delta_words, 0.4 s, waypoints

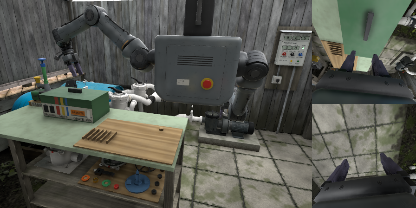R 568 591 1342, 0 100 0, -98 0 21, 94. L -500 248 1212, 33 94 -8, 26 -1 97, 50. Base. Camera 1373, 1 35 94, 100 -2 0

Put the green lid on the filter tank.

R right 0 L right 12 up 10 near 4 tipaway 0 B500499500
